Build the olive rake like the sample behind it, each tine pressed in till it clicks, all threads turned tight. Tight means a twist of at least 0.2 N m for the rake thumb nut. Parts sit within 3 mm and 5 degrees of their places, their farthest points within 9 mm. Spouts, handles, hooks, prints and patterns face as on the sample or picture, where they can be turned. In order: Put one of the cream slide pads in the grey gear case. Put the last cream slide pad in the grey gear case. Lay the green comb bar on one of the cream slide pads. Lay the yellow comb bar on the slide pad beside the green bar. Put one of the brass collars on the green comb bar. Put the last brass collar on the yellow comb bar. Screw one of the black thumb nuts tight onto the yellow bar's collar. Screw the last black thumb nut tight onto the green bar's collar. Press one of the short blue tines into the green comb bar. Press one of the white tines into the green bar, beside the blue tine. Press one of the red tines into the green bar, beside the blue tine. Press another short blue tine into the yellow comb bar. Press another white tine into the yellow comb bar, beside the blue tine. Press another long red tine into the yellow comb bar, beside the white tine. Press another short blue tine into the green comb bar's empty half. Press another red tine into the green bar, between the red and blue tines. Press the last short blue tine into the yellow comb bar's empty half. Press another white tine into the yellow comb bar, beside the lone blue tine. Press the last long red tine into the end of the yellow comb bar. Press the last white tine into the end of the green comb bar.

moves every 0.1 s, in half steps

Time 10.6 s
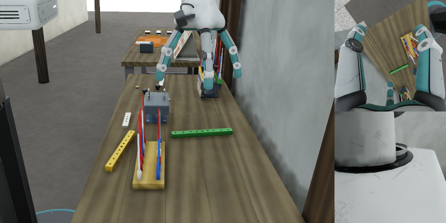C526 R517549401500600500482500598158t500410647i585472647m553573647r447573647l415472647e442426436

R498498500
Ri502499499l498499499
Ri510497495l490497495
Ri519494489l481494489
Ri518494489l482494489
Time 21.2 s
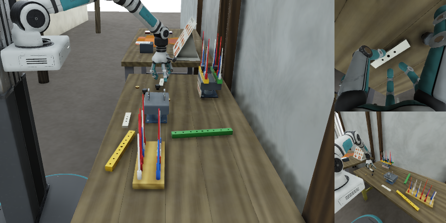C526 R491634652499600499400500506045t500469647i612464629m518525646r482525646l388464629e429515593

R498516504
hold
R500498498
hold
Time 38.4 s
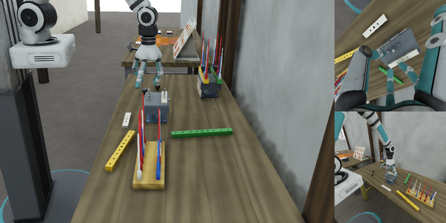C526 R479599531500600500600500501045t500470646i612463629m518525646r482525646l388463629e412461540

R409546479
R422564482
R440582486
R457592490500500500500
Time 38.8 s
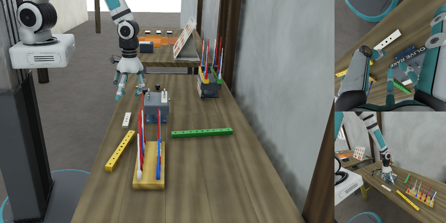C526 R462613527500600500600500501045t500470646i612463629m518525646r482525646l388463629e413462537

R473596495
R484592498
R494574497
R496550498
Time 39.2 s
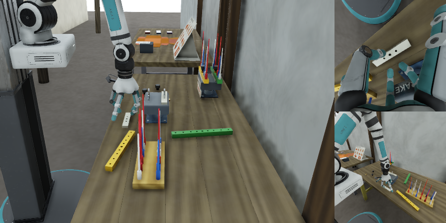C526 R458633526500600500600500501045t500470646i612463629m518525646r482525646l388463629e429473533

R498522500
R498504500
hold
hold
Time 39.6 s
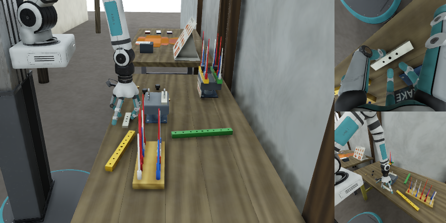C526 R458636526500600500600500501045t500470646i612463629m518525646r482525646l388463629e431476532

R498508498t500503500m498498500r502497500
R498518500t500504500m497496500r503496500
R500522500t500504500
R500520500t500504500m497496500r503496500
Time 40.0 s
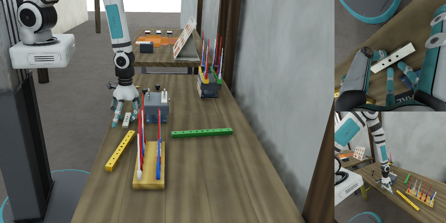C526 R458640526500600500600500501038t500473646i612463629m516522647r484522647l388463629e434478532

Rt500504500m497496500r503496500
R496502498t500504500r503497500
Rt500504500m497496500r503496500
Rt500504500r503496500
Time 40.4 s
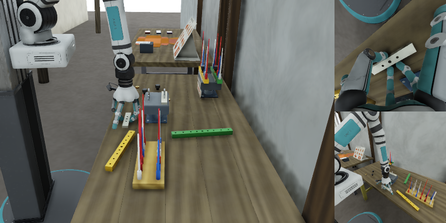C526 R458641526500600500600500501028t500478646i612463629m514518646r487518646l388463629e434479531

Rt500504500m497497500r502496500
Rt500499500m499500500r500499500
Rt500503498i499500501m498498498r501497498l501500501
R498500500t500506497i494502505m497495497r503495497l506502505
R498494500
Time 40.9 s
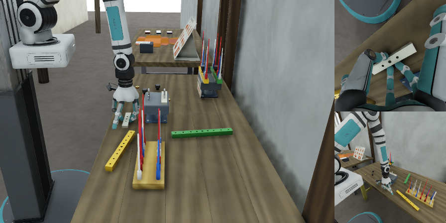C526 R458641526500600500600500501024t500479646i611464631m512516646r488516646l389464631e434479532

R498478500i494502505l506502505
R498458498i494502505m498496498l506502505
R500436500i494502505l506502505
R502416502i494502504l506502504
